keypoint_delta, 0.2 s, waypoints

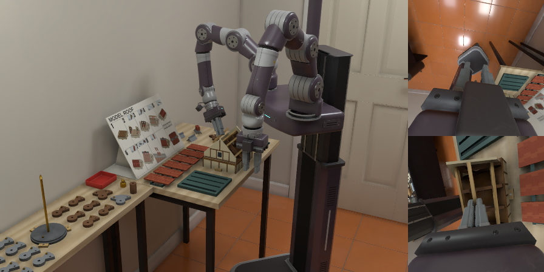R 80 811 2055, 29 78 -55, -75 54 38, 7. L 163 689 1430, 2 100 3, -87 1 49, 28. Base. Camera 948, 0 37 93, 100 0 0

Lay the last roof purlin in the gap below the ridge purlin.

R502504497496504503506496497 L500500500500500500500500500 B500500500
